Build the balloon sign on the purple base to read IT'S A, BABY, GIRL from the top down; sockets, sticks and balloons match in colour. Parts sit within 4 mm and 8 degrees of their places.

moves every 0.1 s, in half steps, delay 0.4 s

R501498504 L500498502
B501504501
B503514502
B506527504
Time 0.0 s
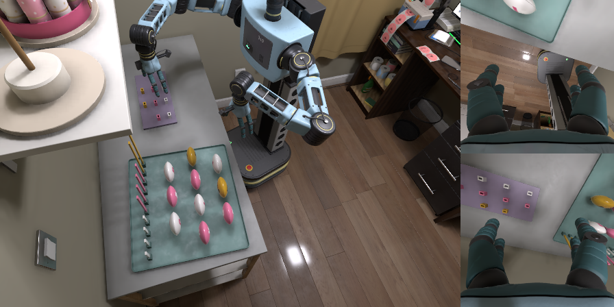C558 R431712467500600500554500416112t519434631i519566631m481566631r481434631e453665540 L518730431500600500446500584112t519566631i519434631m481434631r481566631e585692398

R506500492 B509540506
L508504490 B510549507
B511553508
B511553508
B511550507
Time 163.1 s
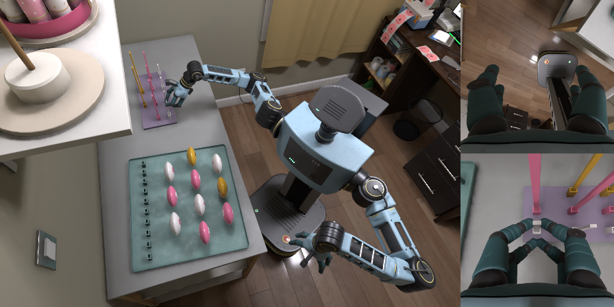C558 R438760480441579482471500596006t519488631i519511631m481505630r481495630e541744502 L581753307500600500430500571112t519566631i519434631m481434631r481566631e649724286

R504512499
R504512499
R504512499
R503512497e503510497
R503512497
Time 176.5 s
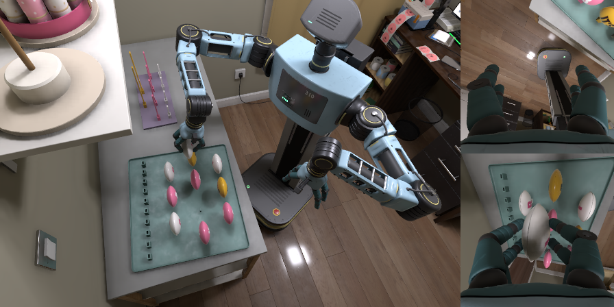C558 R469722396475597494594526522033t518475631i519524631m481525631r481475630e470667475 L570708349500600500429500570112t519566631i519434631m481434631r481566631e639680328

R488502528
R474506554
R459510583
R451512601
R446512615502498500500
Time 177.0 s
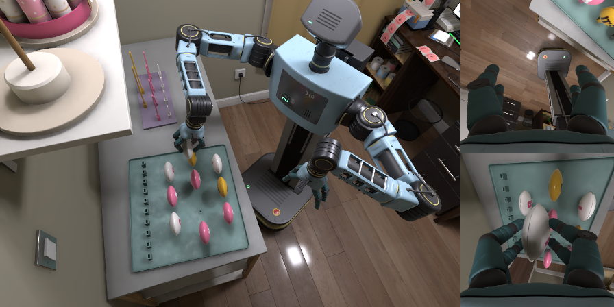C558 R469722396475597494594526522033t518475631i519524631m481525631r481475630e470667475 L570708348500600500429500570112t519566631i519434631m481434631r481566631e639680328

R446514621
R444514623
R444514623
R445512625500498500500
R447512625
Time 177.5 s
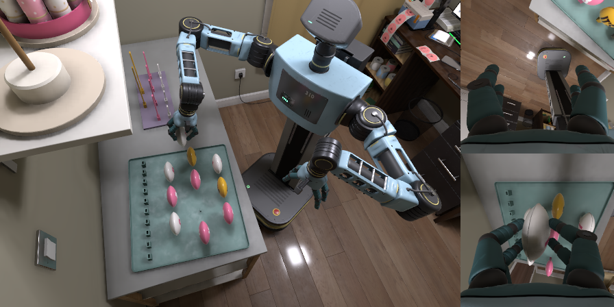C558 R461724413475597494594526522033t518475631i519524631m481525631r481475630e471670493 L570708348500600500429500570112t519566631i519434631m481434631r481566631e639680329

R447512627
R449512626
R449512626502498500500e566526564
R449512626e561528553
R451512626
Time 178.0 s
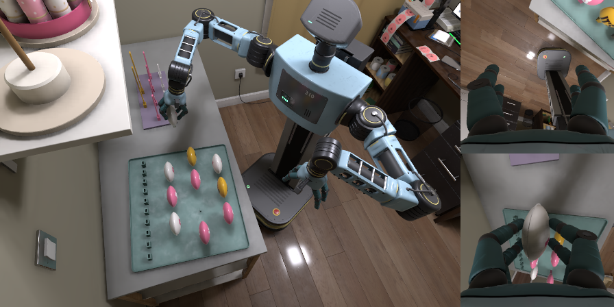C558 R448727440476597493594525524033t518475631i519524631m481525631r481475630e482677518 L570708348500600500429500570112t519566631i519434631m481434631r481566631e639680328

R452512628
R454510627500498502500
R454510627e541512525
R456510627e533512518
R456510629e526514512
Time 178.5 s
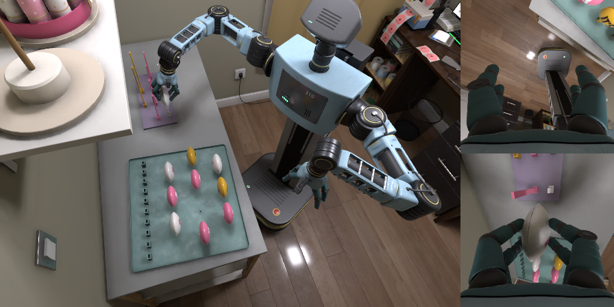C558 R437730468476597493594525525033t518475631i519524631m481525631r481475630e496683533 L570708348500600500429500570112t519566631i519434631m481434631r481566631e639680328

R456510629500498500500e518510508
R458512628e509504504
R458512628e500500500
R460510628503500503500e493498498
R461510625e486498493
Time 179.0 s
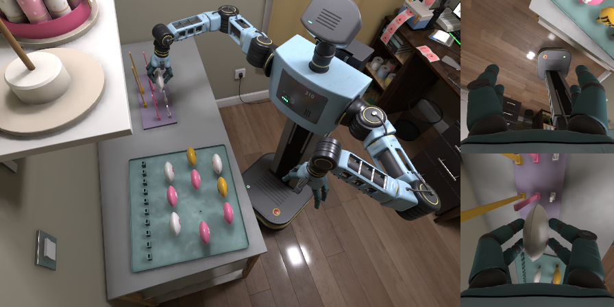C558 R426733497476597492593525526033t518475631i519524631m481525631r481475630e506686539 L570708348500600500429500570112t519566631i519434631m481434631r481566631e639680328

R465510622t500507498m500487496r500511498e479498489
R470508609
R476506593503500503500
R483502564
R489500538
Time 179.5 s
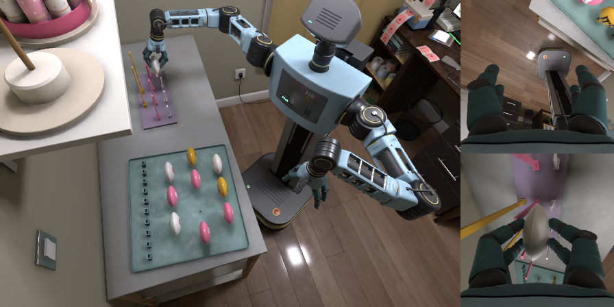C558 R417736526477597491593525527033t518475631i519524631m481525631r481475630e506687539 L570708349500600500429500570112t519566631i519434631m481434631r481566631e639680328

R494498516
hold
hold
hold
hold
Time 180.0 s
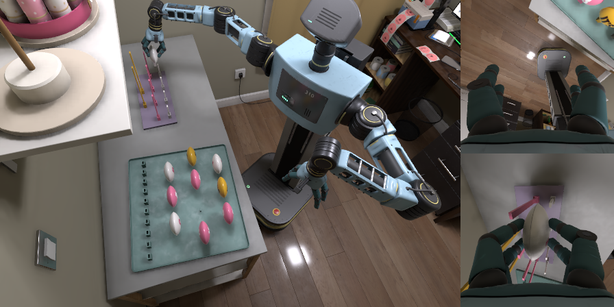C558 R412738544476597492593526528033t519475630i519524631m481525631r481475631e501686536 L570708349500600500429500570112t519566631i519434631m481434631r481566631e639680328

hold
hold
R503496497
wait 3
R497492505501500496500
R492486508502502491500
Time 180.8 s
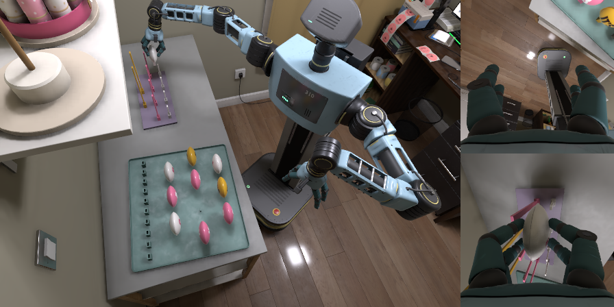C558 R412738545475597493593526528033t519475630i519524631m481525631r481475631e501685536 L570708349500600500429500570112t519566631i519434631m481434631r481566631e639680328

R488486509501502489500
R491488506500502492500i501489497m501488496r501512497
R495492505
hold
R502496501502500500500
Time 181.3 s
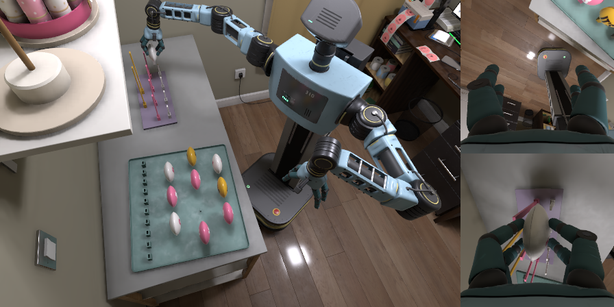C558 R411737546478597493594523527033t519475630i519524631m481525631r481475631e498684534 L570708349500600500429500570112t519566631i519434631m481434631r481566631e639680328

hold
hold
hold
hold
hold
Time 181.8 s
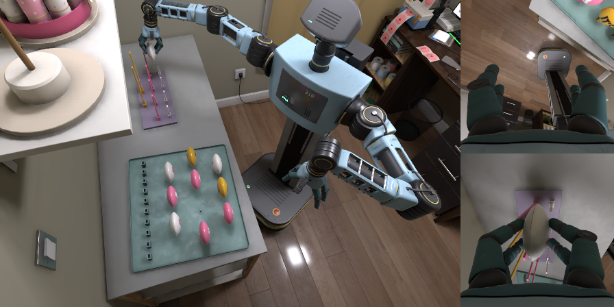C558 R409736547481598493594520527033t519475630i519524631m481525630r481475631e494683531 L570708349500600500429500570112t519566631i519434631m481434631r481566631e639680328

R504498501
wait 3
R504498501
R507498504498498500500
R510500508
R511500510
R511502510
R511502510
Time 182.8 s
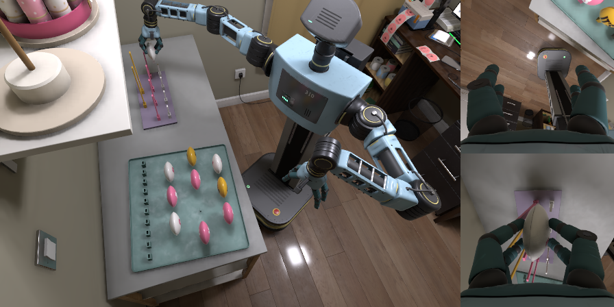C558 R410736547481598494594520527033t519475630i519524631m481525630r481475631e494683531 L570708349500600500429500570112t519566631i519434631m481434631r481566631e639680328

R511504510
R510506508
R510506506
R510508506
R508508506
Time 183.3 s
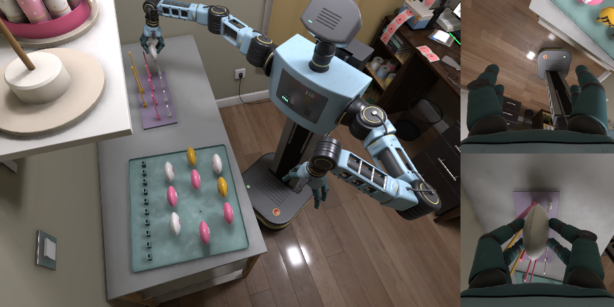C558 R411736549481598493594520527033t519475630i519524631m481525630r481475631e495683532 L570708349500600500429500570112t519566631i519434631m481434631r481566631e639680328

R507510504
R505510503
R505510503
R504510501
R504510501
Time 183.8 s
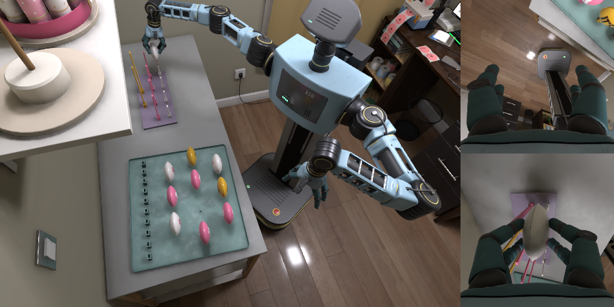C558 R413738550481598493594520528033t519475630i519524631m481525630r481475631e497684533 L570708349500600500429500570112t519566631i519434631m481434631r481566631e639680328

R504510499i501489497m501488497r501512497
R502510500i501489497m501488497r501512497
R502510500i501489497m501488497r501512497
R502512500i501489497m501488497r501512497
R504512499i501489497m501488497r501512497
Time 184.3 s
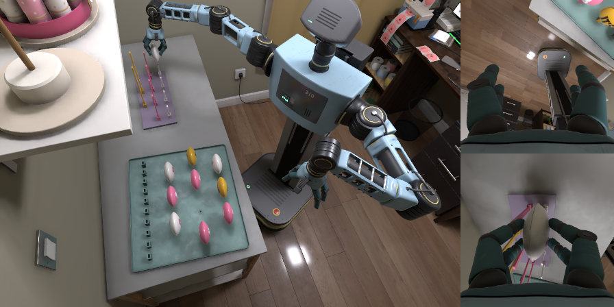C558 R413741551481598493594520527033t519475630i519524631m481525630r481475631e497684533 L570708349500600500429500570112t519566631i519434631m481434631r481566631e639680328

R504510499i501489497m501488496r501512496
R504510499i501489497m501488496r501512496
R502510501i501489497m501488496r501512497
R502510501i501489497m501488496r501512497
R502510500i501489497m501488497r501512497
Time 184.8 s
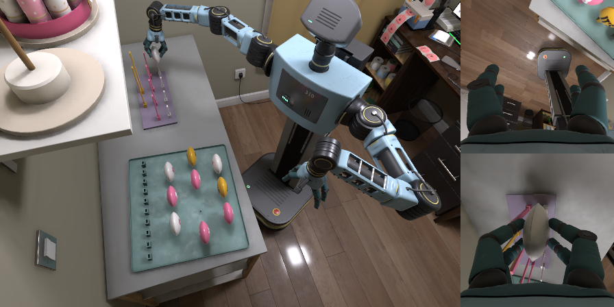C558 R413744551481598493594520527033t519475630i519524631m481525631r481475631e497684533 L570708349500600500429500570112t519566631i519434631m481434631r481566631e639680328

R502508500t500503499i501494499m501494499r501506499
Rt500501500i500501500m500500501r500501500
Rt500498500i500502500m500502500r500498500
Rt500496500i500504500m500504500r500496500
Rt500493500i500507500m500506499r500493500
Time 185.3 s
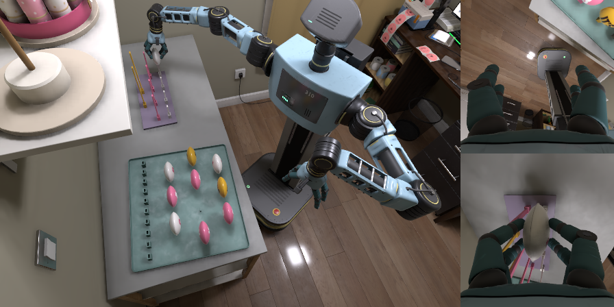C558 R413747551482598493594520528033t519475630i519524631m481525630r481475630e496685533 L570708349500600500429500570112t519566631i519434631m481434631r481566631e639680328

Rt500493500m500506500
Rt500496500m500504500
hold
hold
hold
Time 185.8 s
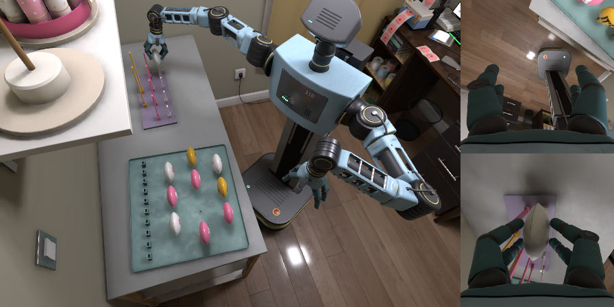C558 R413748551481598493594520527041t519471630i519528631m481529631r481471631e496685533 L570708349500600500429500570112t519566631i519434631m481434631r481566631e639680328

R504490499t500496500i500504500m500504500r500496500e504508501
R504480499
R502470501
R504464499
R511462479
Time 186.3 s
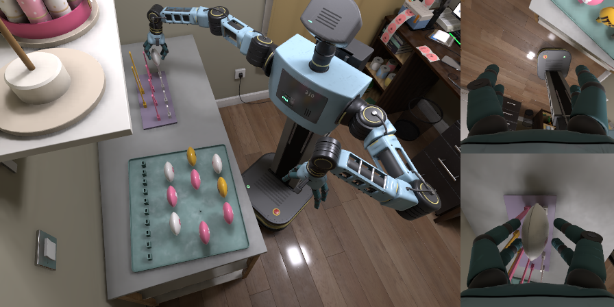C558 R413748551481598493594520527049t519467630i519533631m481532631r481468631e496685533 L570708349500600500429500570112t519566631i519434631m481434631r481566631e639680328

R521462451
R528464421500500498500
R531468395
R533474378498502499500e531506517
R533480368e523512511
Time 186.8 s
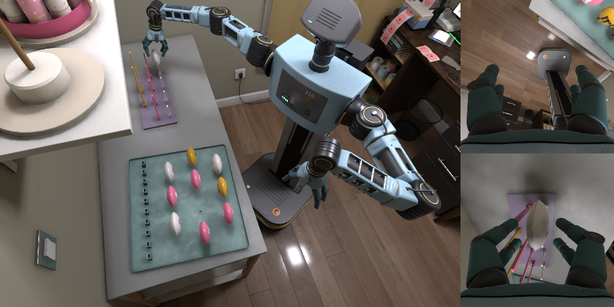C558 R413742550481598493594520527056t519464630i519536631m481536631r481464631e498685534 L570708349500600500429500570112t519566631i519434631m481434631r481566631e639680328

R532486366498502500500
R530490365
R529492363498500500500
R529494363498500500500
R529496363499502502500e471492485
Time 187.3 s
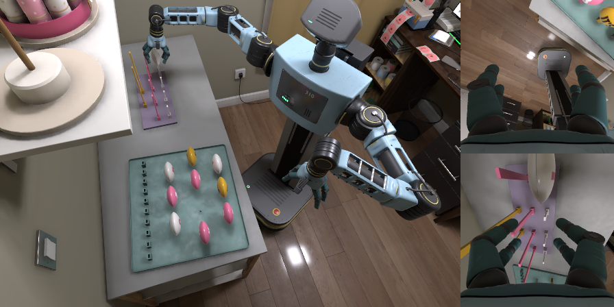C558 R419736528481598493594520527056t519464630i519536631m481536631r481464631e505686538 L570708348500600500429500570112t519566631i519434631m481434631r481566631e639680328

R529498363e464494478
R529502363e456492472
R530504365498500500500
R530508365499502502500
R532512364
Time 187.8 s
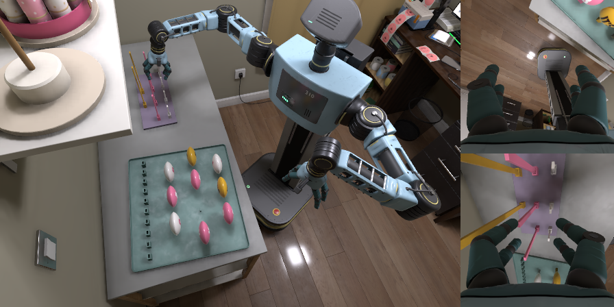C558 R424734498480598494594521526056t519464630i519536631m481536631r481464631e503685537 L570708349500600500429500570112t519566631i519434631m481434631r481566631e639680328

R532516366
R532518366498500500500
R531520368
R531522368499502502500
R533524370e443480403
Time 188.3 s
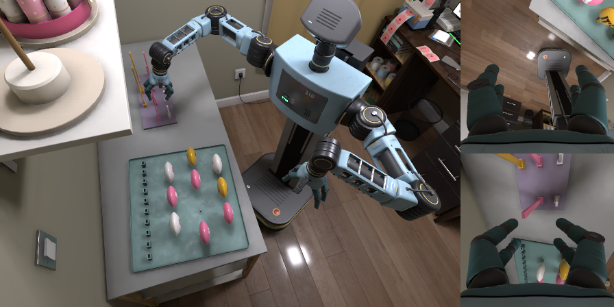C558 R430736468478597495594523524056t519464630i519536631m481536631r481464631e492682529 L570708348500600500429500570112t519566631i519434631m481434631r481566631e639680328

R533524370e447482396
R533524370e453486388
R533526370499502502500e462492384
R535526369e472496379
R534526372497502503500e481502375
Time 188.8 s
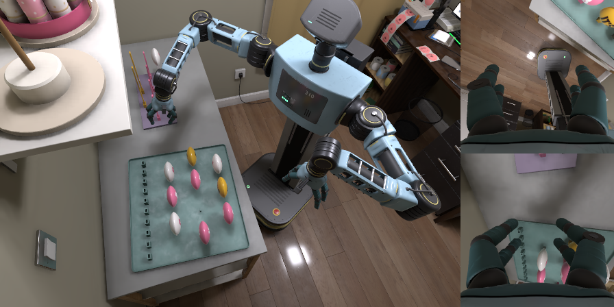C558 R436740438477597495594523523056t519464630i519536631m481536631r481464631e477678512 L570708348500600500429500570112t519566631i519434631m481434631r481566631e639680328

R534522380e491504381
R531520393497500503500
R523514420
R514510451
R507502478
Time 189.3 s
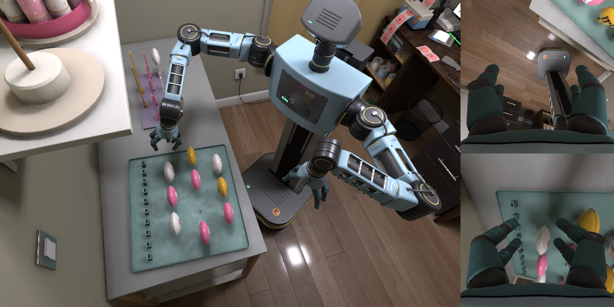C558 R443746409476597495594524522056t519464630i519536631m481536631r481464631e469676486 L570708348500600500429500570112t519566631i519434631m481434631r481566631e639680328

R502500493
hold
hold
hold
hold
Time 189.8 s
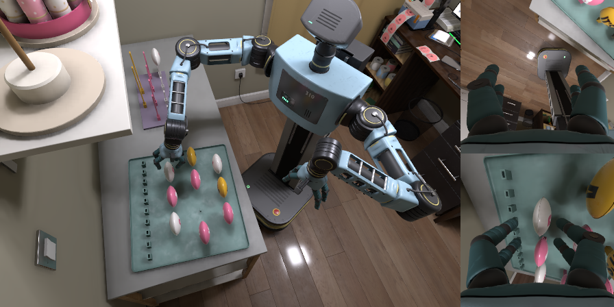C558 R448750392475597494594526522056t519464630i519536631m481536631r481464631e469677470 L570708348500600500429500570112t519566631i519434631m481434631r481566631e639680328

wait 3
R499500504
hold
hold
R501498504
hold
hold
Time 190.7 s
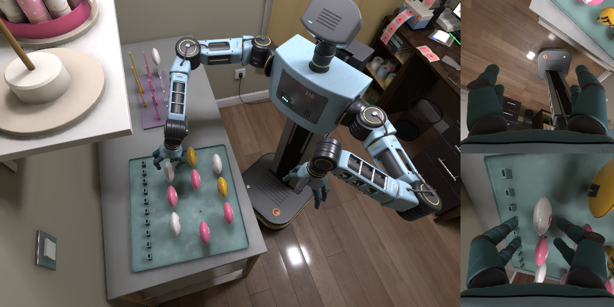C558 R447750392475597494594526522056t519464630i519536631m481536631r481464631e469677470 L570708348500600500429500570112t519566631i519434631m481434631r481566631e639680328

R500510502
R500524502
R498544500
R498558500500502500500
R498564500
R498560500t500501500i500499500m500499500r500501500
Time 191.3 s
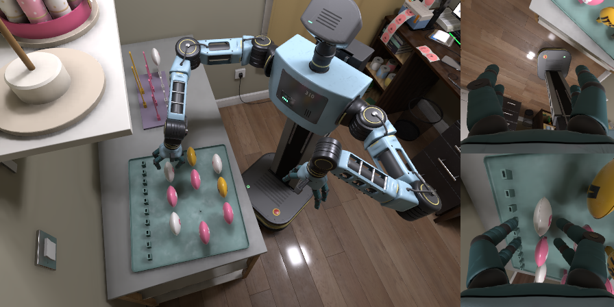C558 R447750393475597494594526522056t519464630i519536631m481536631r481464631e469677470 L570708348500600500429500570112t519566631i519434631m481434631r481566631e639680328

R499548502t500504500i500494500m500494500r500506500
R499534502i500496500m500497500r500503500
Rt500504500i500495500m500495500r500505500
R500506502500500500500t500500501i500499500m500499500r500500501
Rt500500501
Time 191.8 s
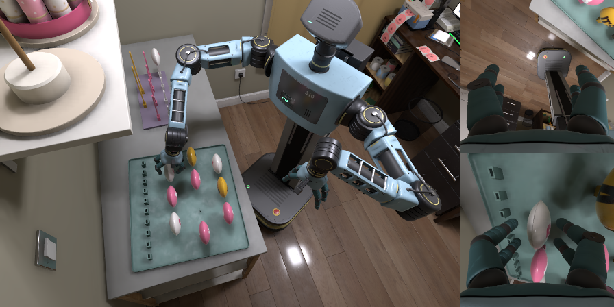C558 R446762392475597494594526521056t519464630i519536631m481536631r481464631e469682467 L570708348500600500429500570112t519566631i519434631m481434631r481566631e639680328

Rt500505500i500495500m500495500r500505500
Rt500505500r500505500
Rt500505500i500495500r500506500
Rt500505500i500495500m500495500r500505500
Rt500505500i500495500m500495500r500505500
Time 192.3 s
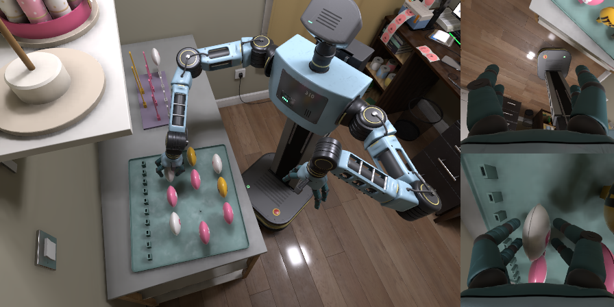C558 R446767392475597494594526521048t519467631i519532631m481532631r481467631e470685466 L570708348500600500429500570112t519566631i519434631m481434631r481566631e639680328

Rt500505500i500495500r500502500
Rt500502499i500497499m500497499r500504499
Rt500504499i500492498m500492498r500509498
Rt500508497i500487496m500487496r500514496
Ri500486496m500487496r500514496
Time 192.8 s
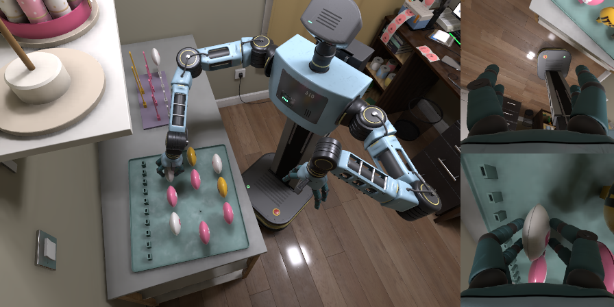C558 R446767392475597494594526521035t519475631i519526631m481526631r481474632e470684466 L570708348500600500429500570112t519566631i519434631m481434631r481566631e639680328

Ri500487496
Rm500488497
Rt500506499
Ri500489497
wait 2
R500490502
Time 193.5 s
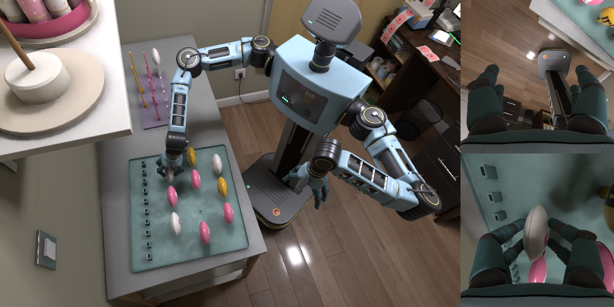C558 R446767392475597494594525521030t519477630i519523630m481524630r481477631e470685466 L570708348500600500429500570112t519566631i519434631m481434631r481566631e639680328

R500478502
R502464500
R502456500
R499450513
R496448532
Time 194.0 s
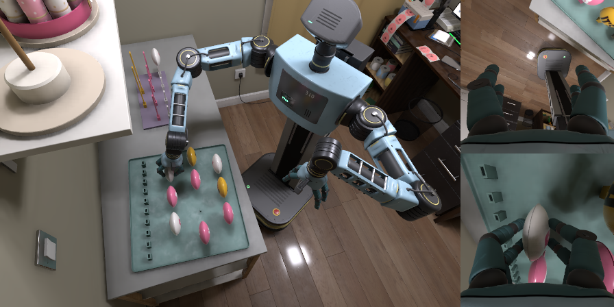C558 R446766392475597494594525521031t519476631i519524631m481524631r481476631e470684466 L570708348500600500429500570112t519566631i519434631m481434631r481566631e639680328

R487446565e493470564 Le496500499
R484448593500498500500
R479450615
R480454625502498500500
R479458629502498500500
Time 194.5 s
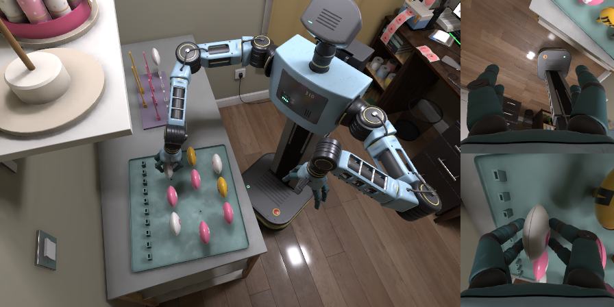C558 R446757394475597494594526521032t519476631i519524631m481525631r481475631e469680470 L570708348500600500429500570112t519566631i519434631m481434631r481566631e639680328

R479462631502498500500
R477466631502498500500
R478466633502496500500
R478468633
R478470635
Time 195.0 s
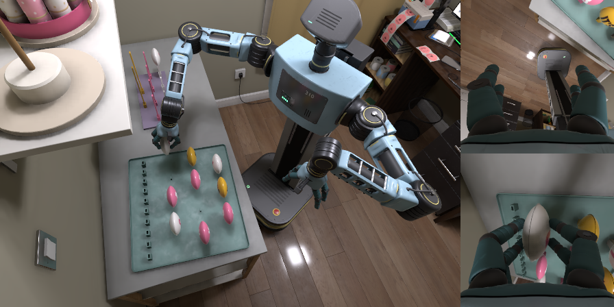C558 R441746418475596494594526522033t519476631i519524631m481525631r481475631e471676495 L570708348500600500429500570112t519566631i519434631m481434631r481566631e639680329

R478472635500498500500
R478476635
R474480634502498500500e572528566
R472484635502498500500
R470490633
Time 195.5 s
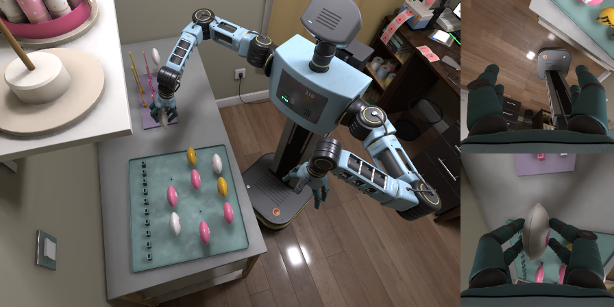C558 R437739447475597493593526524033t519476631i519524631m481525631r481475631e483679520 L570708348500600500429500570112t519566631i519434631m481434631r481566631e639680328

R470496633502498500500
R468500634
R468504634e540516521
R467506632500498502500
R467508630
